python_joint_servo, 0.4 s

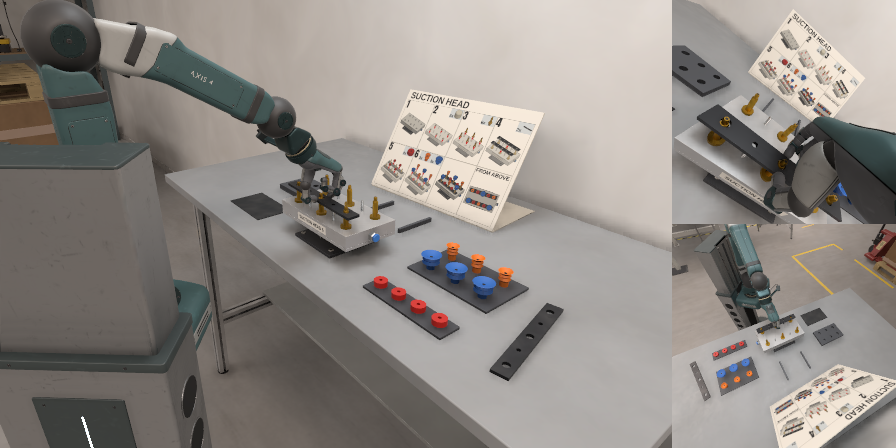R joints 52 -11 132 22 5, 330 -311 104, 4 3 -100, 56 -83 0, 15, tips 18 26 107, 17 67 108, 6 44 63. Torso joints 480. Base. Camera -639 -385 511, 90 4 -43, 4 -100 -1
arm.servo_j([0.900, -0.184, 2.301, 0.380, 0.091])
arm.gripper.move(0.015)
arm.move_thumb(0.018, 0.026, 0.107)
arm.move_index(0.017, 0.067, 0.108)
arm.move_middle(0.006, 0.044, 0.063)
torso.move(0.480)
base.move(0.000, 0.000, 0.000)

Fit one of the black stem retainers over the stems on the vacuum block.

arm.servo_j([0.899, -0.151, 2.339, 0.309, 0.092])
arm.gripper.move(0.000)
arm.move_thumb(0.018, 0.040, 0.101)
arm.move_index(0.019, 0.053, 0.101)
arm.move_middle(0.006, 0.045, 0.063)
